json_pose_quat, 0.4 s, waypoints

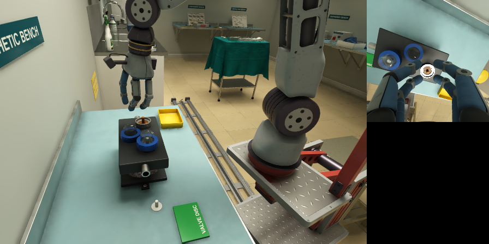R 721 -211 220, 14 -9 -99, 18 -98 11, 23, tips 19 -19 147, 18 19 146, -18 19 146, -18 -19 146. Base. Camera 851 347 490, -41 -76 -51, -89 45 6
{"arm": {"position": [0.721, -0.211, 0.220], "rotation": [0.051, 0.992, 0.094, 0.063], "gripper": 0.023, "thumb": [0.019, -0.019, 0.147], "index": [0.018, 0.019, 0.146], "middle": [-0.018, 0.019, 0.146], "ring": [-0.018, -0.019, 0.146]}, "base": [0.000, 0.000, 0.000]}

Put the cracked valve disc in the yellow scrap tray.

{"arm": {"position": [0.711, -0.225, 0.211], "rotation": [0.048, 0.986, -0.130, 0.098], "thumb": [0.019, -0.020, 0.147], "middle": [-0.018, 0.020, 0.146]}}
